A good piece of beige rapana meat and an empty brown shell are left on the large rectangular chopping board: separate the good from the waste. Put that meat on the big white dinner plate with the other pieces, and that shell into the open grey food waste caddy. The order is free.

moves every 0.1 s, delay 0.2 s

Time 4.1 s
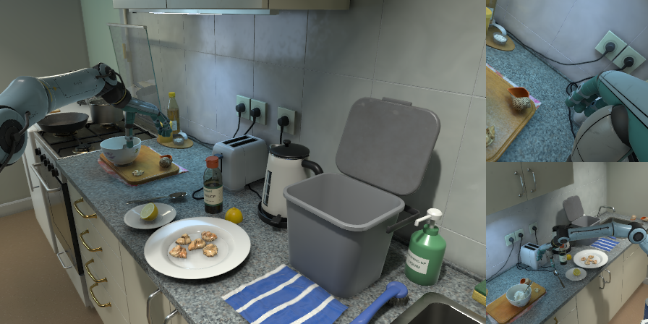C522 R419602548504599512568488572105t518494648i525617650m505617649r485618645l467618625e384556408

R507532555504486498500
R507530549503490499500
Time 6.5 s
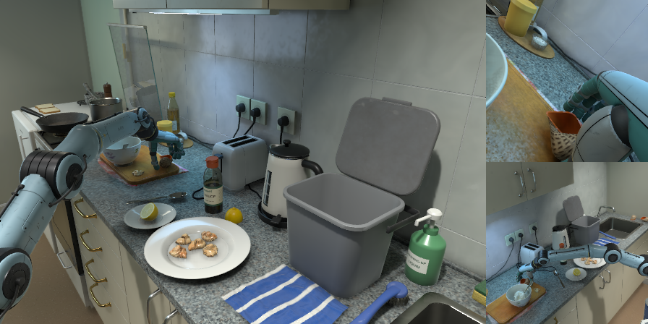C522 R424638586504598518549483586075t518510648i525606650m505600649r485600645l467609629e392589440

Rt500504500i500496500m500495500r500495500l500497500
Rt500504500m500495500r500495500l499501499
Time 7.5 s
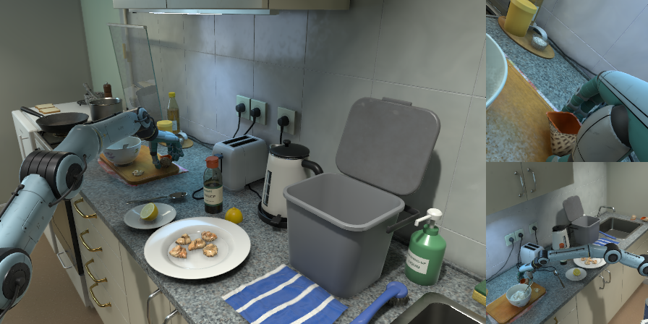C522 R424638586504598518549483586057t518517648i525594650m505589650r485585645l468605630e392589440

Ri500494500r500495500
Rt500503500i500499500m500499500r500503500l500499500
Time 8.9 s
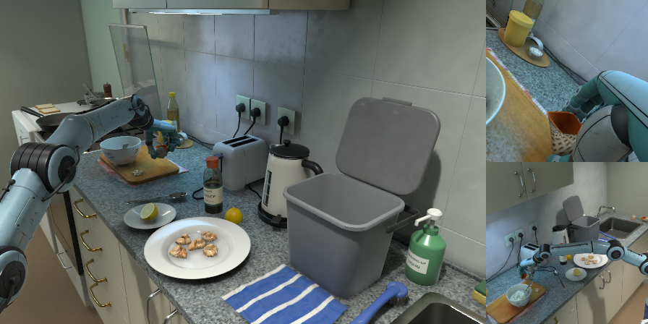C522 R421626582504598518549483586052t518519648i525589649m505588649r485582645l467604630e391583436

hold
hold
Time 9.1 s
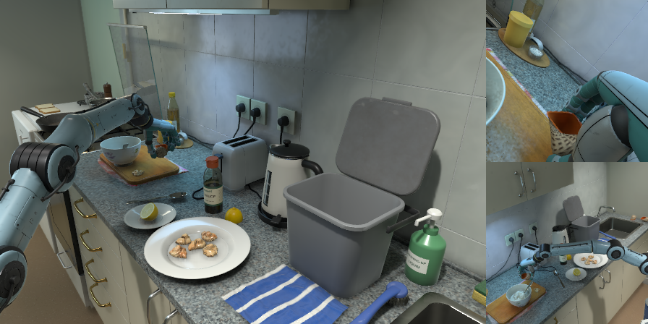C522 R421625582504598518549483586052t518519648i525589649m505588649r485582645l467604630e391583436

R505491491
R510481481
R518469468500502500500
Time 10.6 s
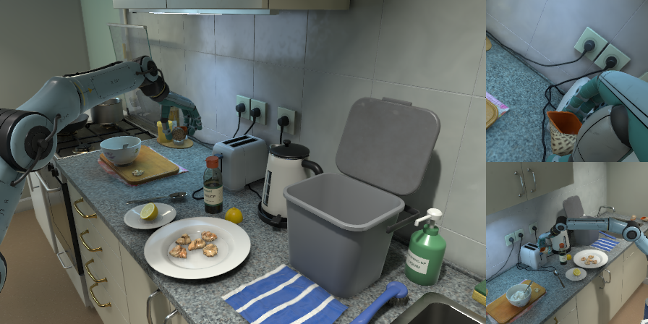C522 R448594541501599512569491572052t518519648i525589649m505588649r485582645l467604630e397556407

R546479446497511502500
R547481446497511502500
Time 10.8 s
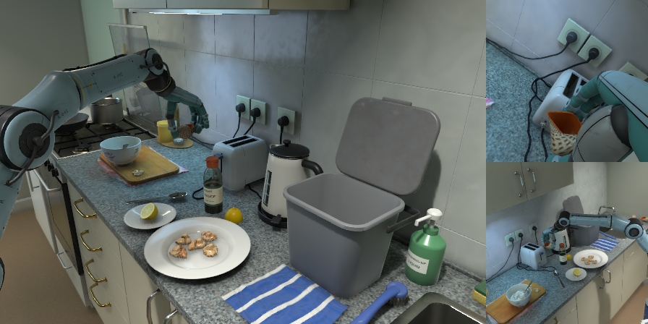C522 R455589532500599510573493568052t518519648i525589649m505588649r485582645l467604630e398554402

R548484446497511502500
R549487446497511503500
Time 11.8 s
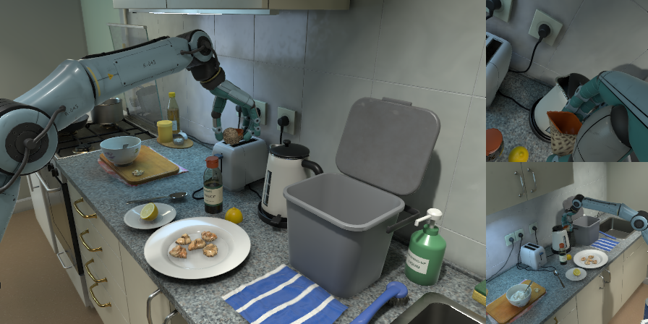C522 R495580490495600504590503544052t518519648i525589649m505588649r485582645l467604630e410548386

R554505450497511502500
R555504449497511502500
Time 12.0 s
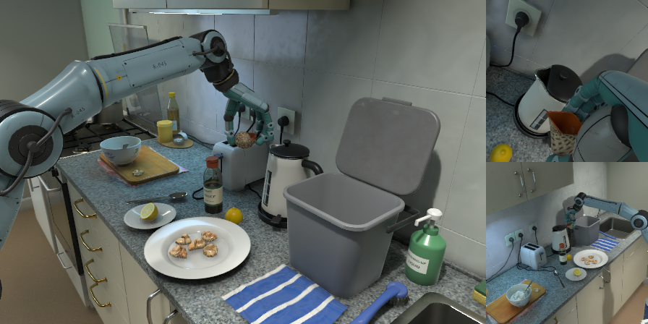C522 R504580482494600503592505539052t518519648i525589649m505588649r485582645l467604630e413548384

R554505450497511503500
R555506450497510502500
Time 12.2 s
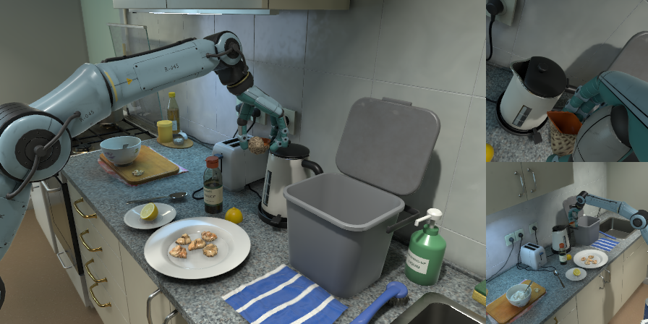C522 R513581474493600502594506533052t518519648i525589649m505588649r485582645l467604630e417549383

R554506450497510502500
R553507451497509502500
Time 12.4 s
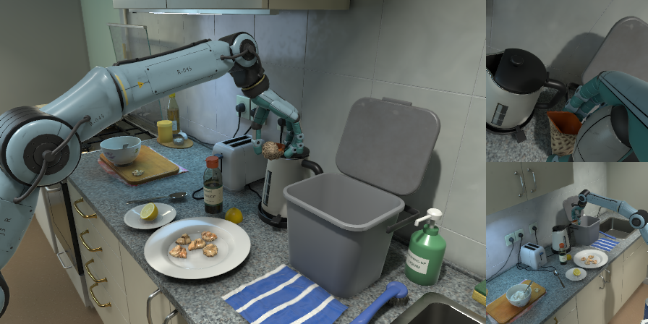C522 R522582466491600501596508527052t518519648i525589649m505588649r485582645l467604630e421551382

R551508452497508502500
R547509456
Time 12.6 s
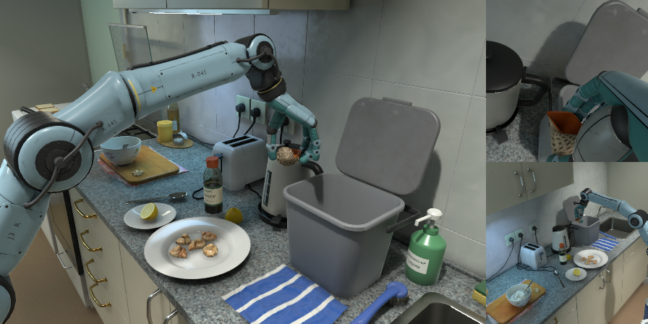C522 R528583460490599500597510523052t518519648i525589649m505588649r485582645l467604630e427553381

R542510461499503500500
R534511468
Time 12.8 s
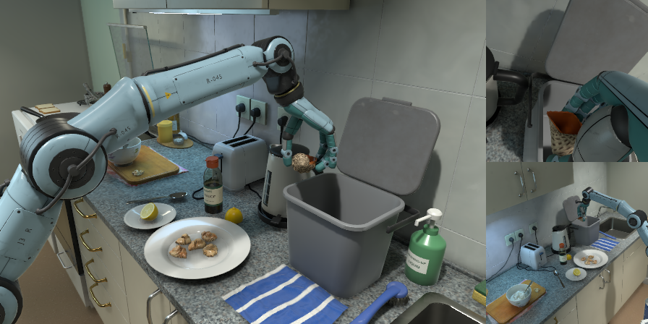C522 R539584450488599499598512517052t518519648i525589649m505588649r485582645l467604630e432556381

R527512475
R517509484
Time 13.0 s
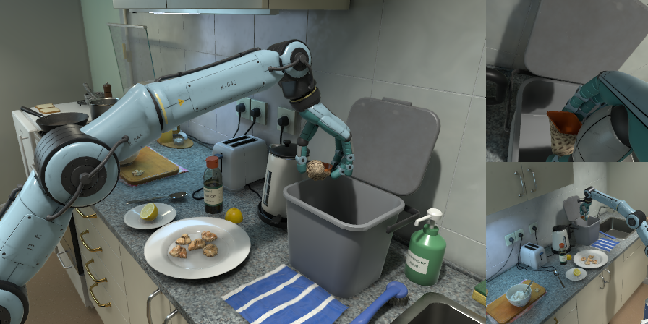C522 R545585445488599499598512515052t518519648i525589649m505588649r485582645l467604630e437558380

hold
hold
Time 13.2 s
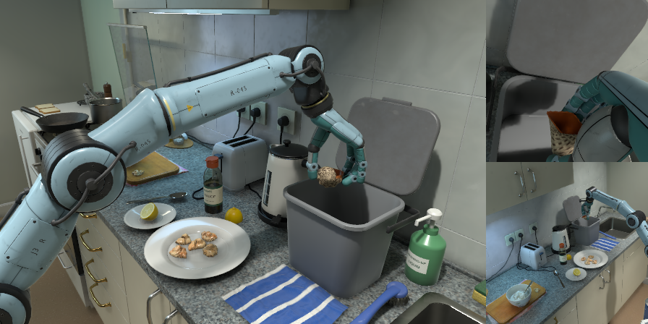C522 R551588439488599499598512514052t518519648i525589649m505588649r485582645l467604630e440559378

hold
hold
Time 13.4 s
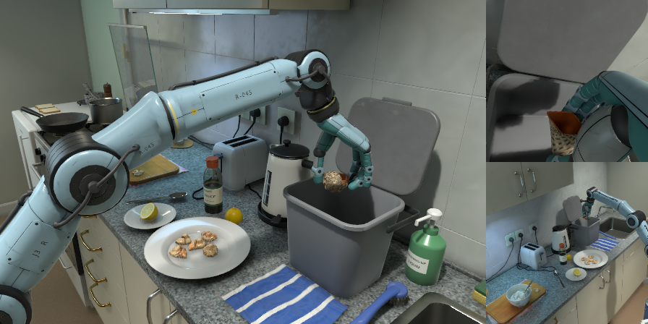C522 R553589437488599499598512514052t518519648i525589649m505588649r485582645l467604630e441560377

hold
R500513500499501502500
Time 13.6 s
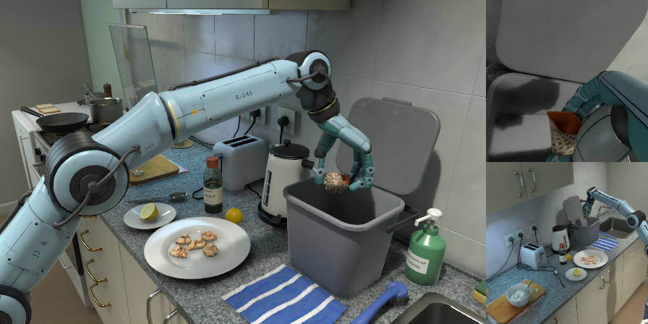C522 R553589437488599499598512514052t518519648i525589649m505588649r485582645l467604630e441560377

R501529500499501505500
R502548500499500509500
R502561500499500512500
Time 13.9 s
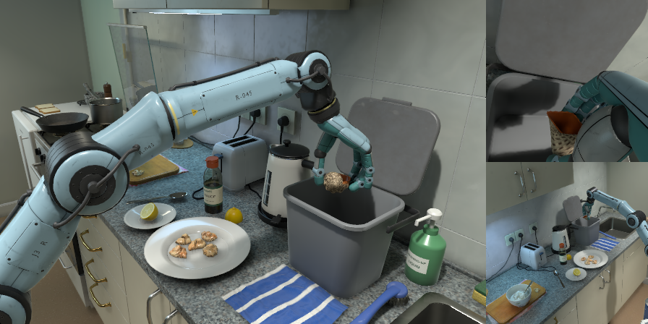C522 R553590437488599498598512514052t518519648i525589649m505588649r485582645l467604630e441560377

R502569500498500515500
R502572500498500516500
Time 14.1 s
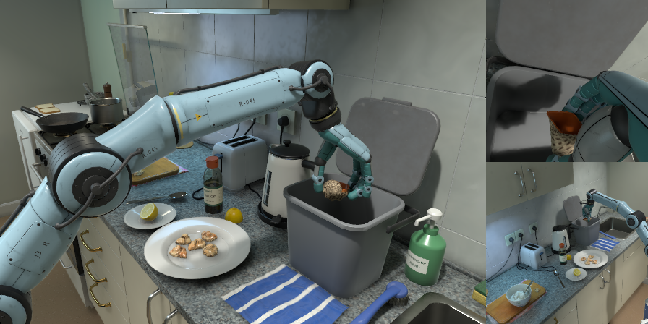C522 R553596437484599498598516513052t518519648i525589649m505588649r485582645l467604630e442561378

R503570500498500515500
R503566500498500514500
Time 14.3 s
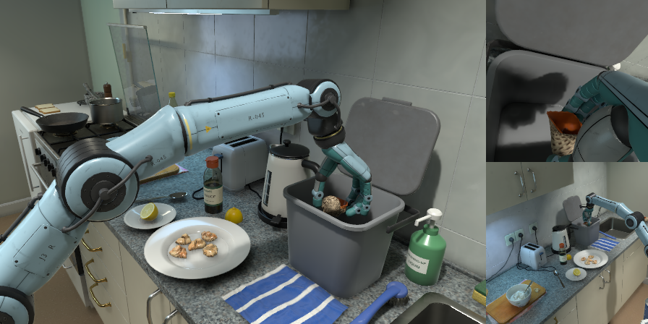C522 R554607437476597497596524513052t518519648i525589649m505588649r485582645l467604630e445564379

R502556500499500511500
R501548500499500507500
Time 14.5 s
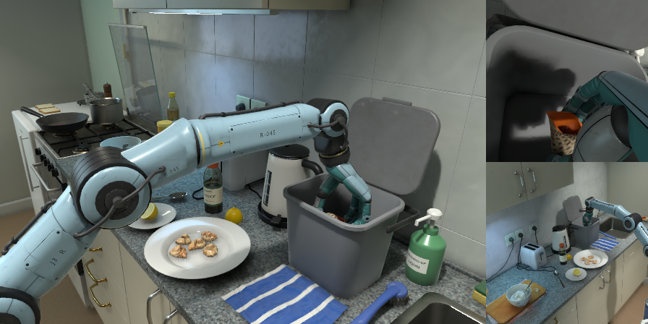C522 R553619437468595496594533513052t518519648i525589649m505588649r485582645l467604630e449568380

R500538500500500504500
R500529500
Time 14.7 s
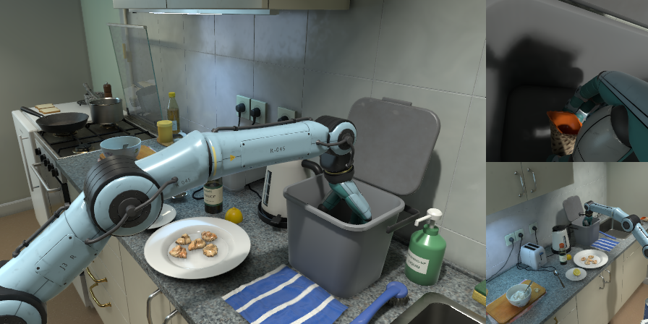C522 R554628437461592495591539512052t518519648i525589649m505588649r485582645l467604630e453572381

R500518500
hold
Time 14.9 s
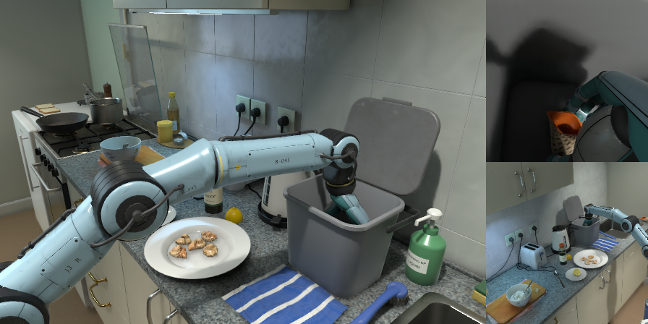C522 R554635437459591494590542512052t518519648i525589649m505588649r485582645l467604630e454574382

hold
hold
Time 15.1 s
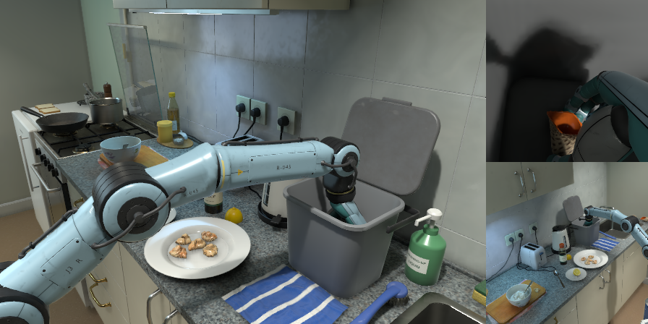C522 R554639437458591494590542512052t518519648i525589649m505588649r485582645l467604630e455574382

hold
hold
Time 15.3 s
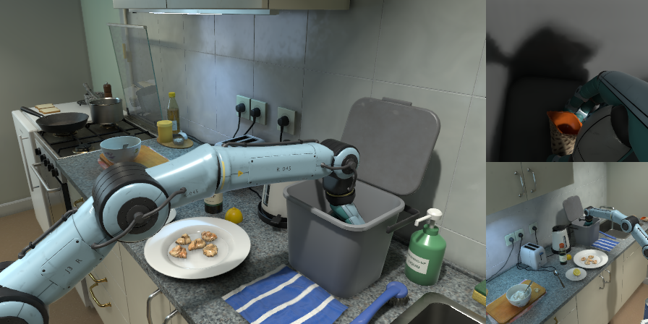C522 R554640437458591495590542512052t518519648i525589649m505588649r485582645l467604630e455574382

Rt501504500i500497500m500498499
Rt500499500i500499500m500499500
Ri500501500m500501500r500501500l500501500
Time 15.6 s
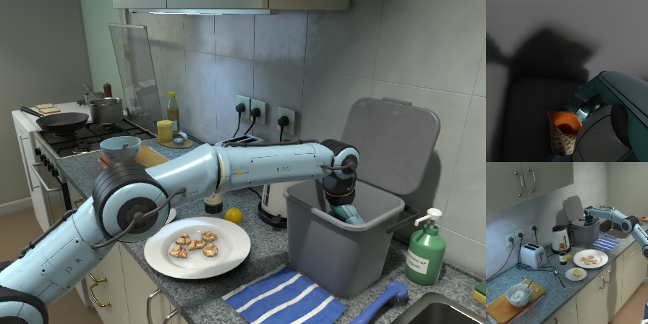C522 R554640437458591495590542512052t518519648i525589649m505588649r485582645l467604630e455574382

hold
Rt500499500i500501500m500502500r500502500l500502500
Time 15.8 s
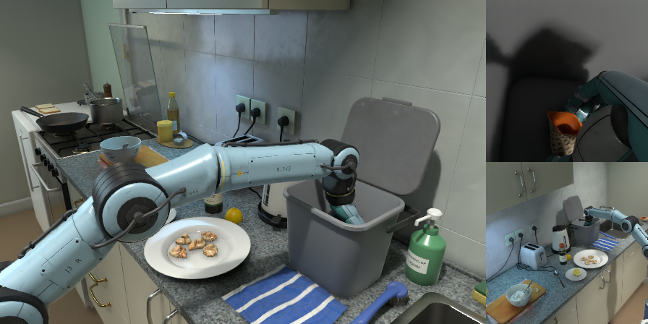C522 R554640437458591495590542512054t518517648i525590649m505588649r485582645l467604630e455574382

Ri500501500m500502500r500502500
Rt500495500i500505500m500506500r500506500l500504499
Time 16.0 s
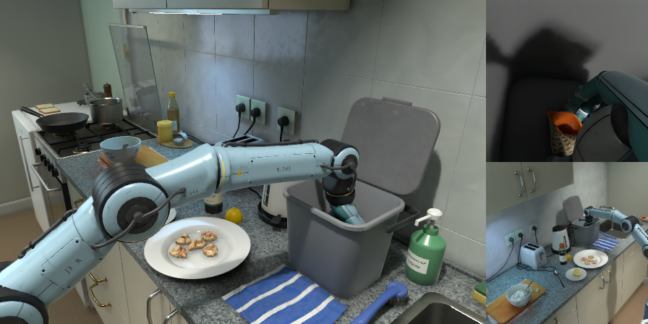C522 R554640437458591495590542512055t518517648i525591649m505589649r485583645l467605630e455574382

Rt500493500i500509500m500511500r500512500l500505498
Ri500509500r500514500l500505498
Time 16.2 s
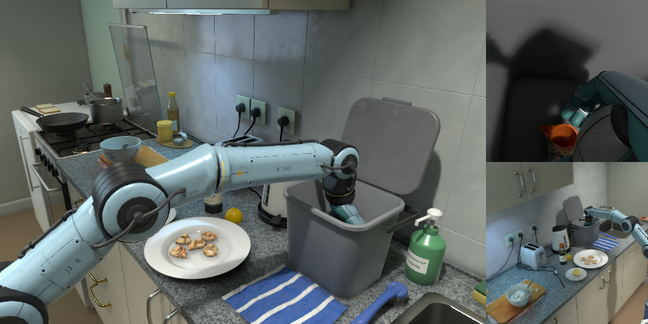C522 R554640437458591495590542512057t518516648i525591649m505591649r485585645l467607630e455574382

Rt500497500i500505500r500512500
Rr500506500l500500501
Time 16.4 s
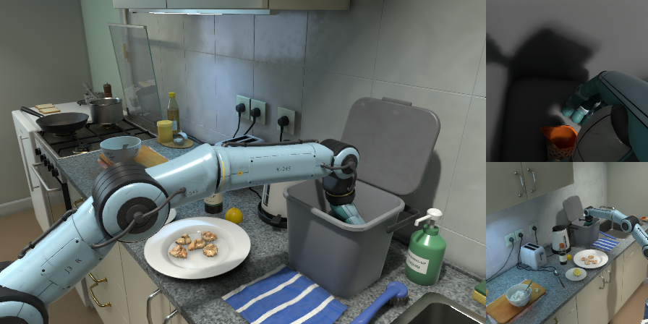C522 R554640437458591495590542512069t518511648i525598649m505598649r485593645l467610628e455574382

hold
Rt500501500l500497501
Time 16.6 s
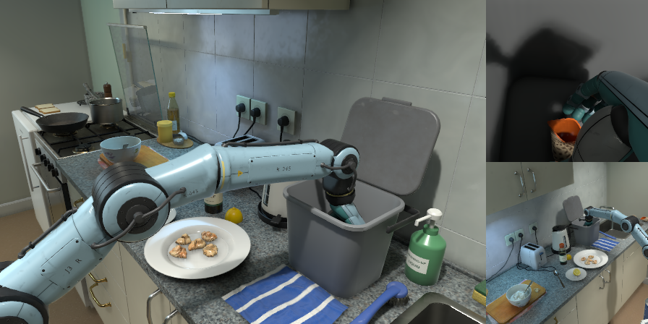C522 R554640437458591495590542512073t518510648i525601649m505601649r485601645l467612628e455574382

hold
Rl500499500
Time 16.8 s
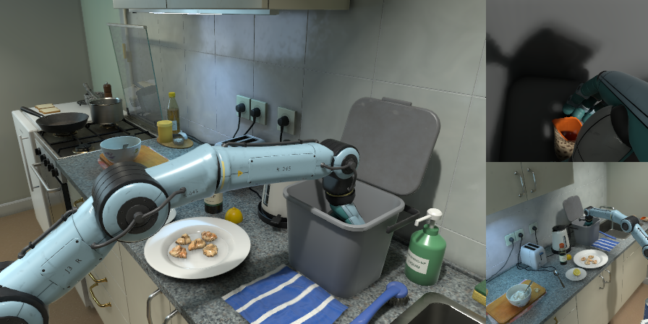C522 R554640437458591495590542512073t518510648i525601649m505601649r485601645l467610629e455574382

Rl499501500
hold
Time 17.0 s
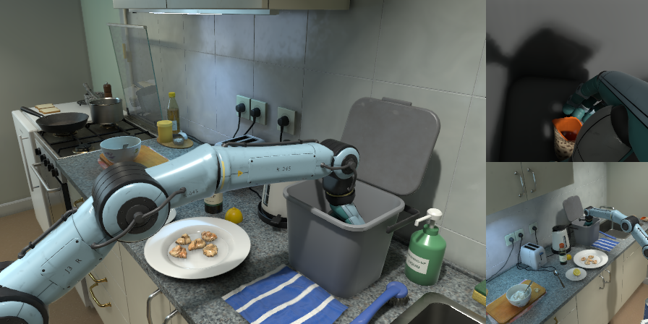C522 R554640437458591495590542512072t518510648i525601649m505601649r485601645l468606630e455574382

Rl499501500
hold
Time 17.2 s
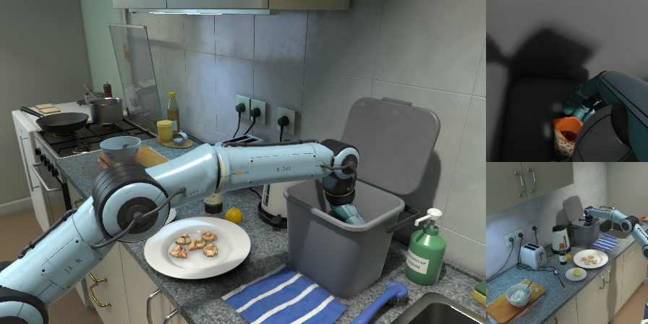C522 R554640437458591495590542512072t518510648i525601649m505601649r485601645l468605630e455574382

R500494500t500498500i500502500m500502500r500502500
R500482500
R499465500500500498500
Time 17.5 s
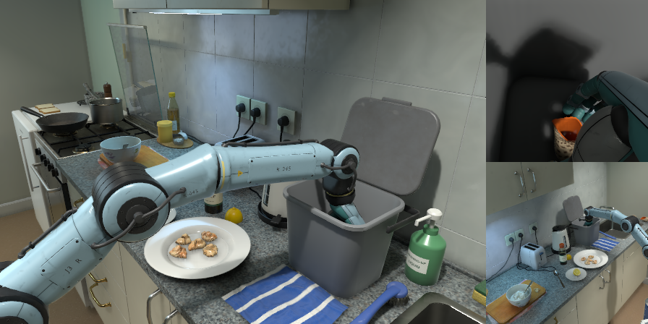C522 R554640437458591495590542512072t518510648i525601649m505601649r485601645l467606630e455574382

R499450500500500494500
R498440500501500490500
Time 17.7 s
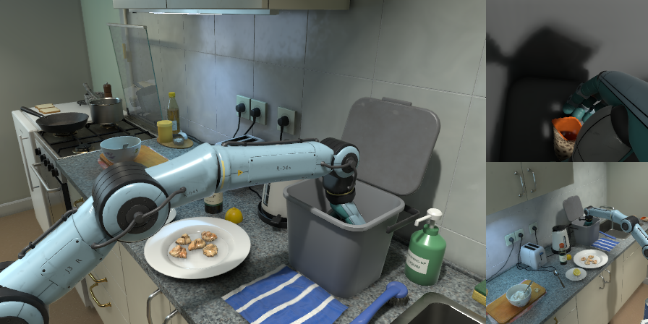C522 R554638437458591495590542512075t518509648i525602649m505602649r485603645l467606630e455574382

R497433499502500487500
R497430499502500486500
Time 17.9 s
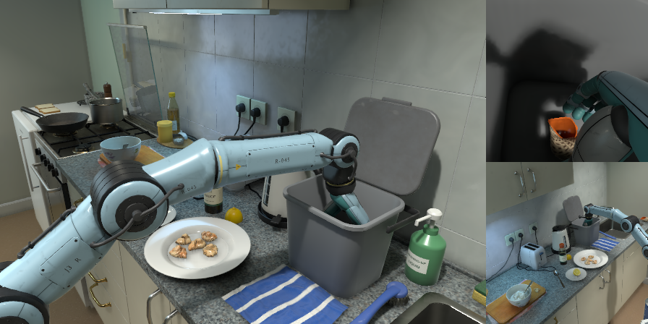C522 R554631437460592495591540512076t518509648i525602649m505603649r485603645l467606630e454573381

R497429499502500485500
R497429499502500485500
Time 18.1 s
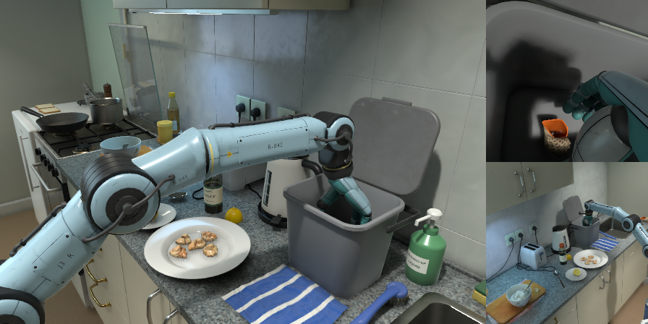C522 R554621437466594496593534513076t518509648i525602649m505603649r485603645l467606630e450569380

R497429499502500486500
R488439507501500489500
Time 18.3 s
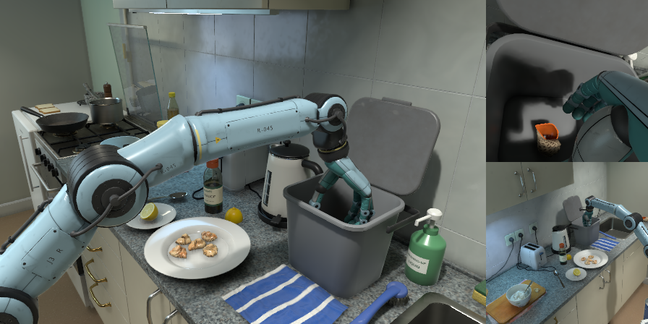C522 R554610437474596497596526513076t518509648i525602649m505603649r485603645l467606630e446565379

R471454520
R455470533
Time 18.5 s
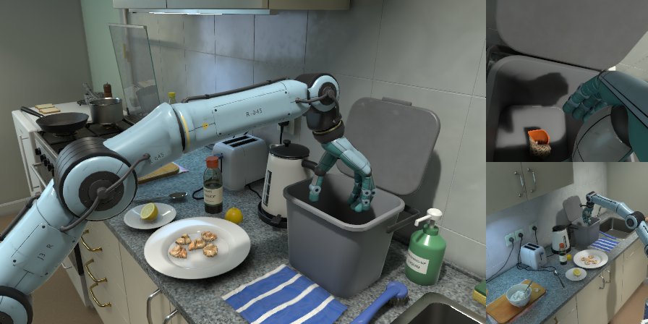C522 R553599437482598498597518513076t518509648i525602649m505603649r485603645l467606630e443562378

R445482540500499499500
R441488543500496499500
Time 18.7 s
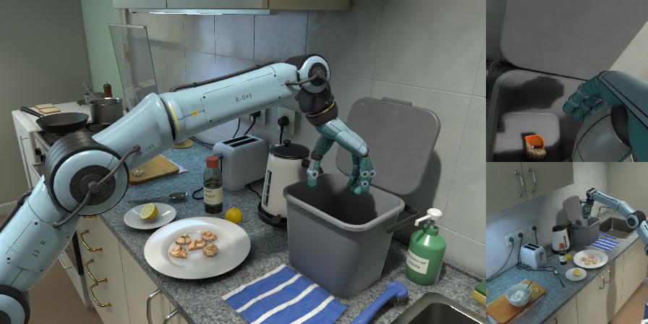C522 R551590439487599498598513513076t518509648i525602649m505603649r485603645l467606630e439559378

R439491545501493499500
R438492545501490500500
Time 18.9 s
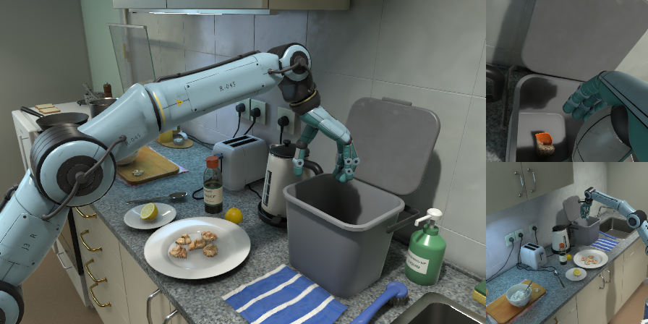C522 R542586445488599498598512514076t518509648i525602649m505603649r485603645l467606630e433556379

R438494545502487500500
R438495545502485500500
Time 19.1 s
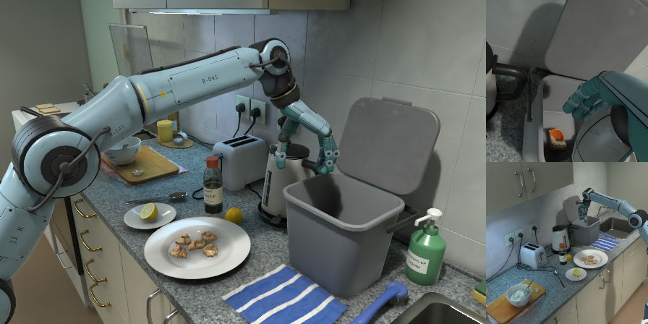C522 R533585452489599498598511517076t518509648i525602649m505603649r485603645l467606630e427553380

R438495546502484500500
R440496547502483500500
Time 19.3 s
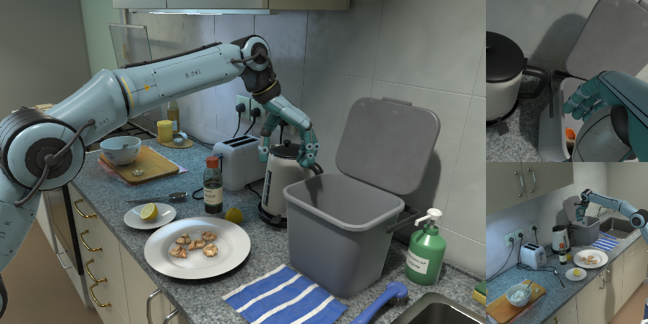C522 R523584460489599498597511523076t518509648i525602649m505603649r485603645l467606630e421550380

R441499548502483500500
R441502549503483500500
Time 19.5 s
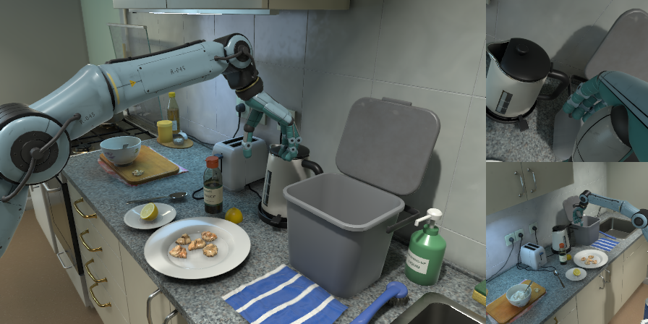C522 R513583467490599498594510531076t518509648i525602649m505603649r485603645l467606630e416548380

R442505550503484500500
R443506551503484499500
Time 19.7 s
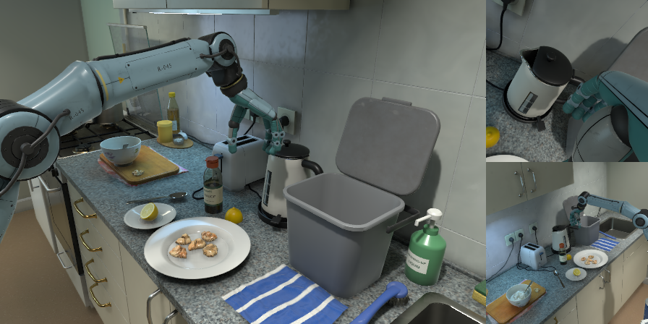C522 R503583474490599498591510540076t518509648i525602649m505603649r485603645l467606630e412547381

R445508552502484499500
R446510553502483500500
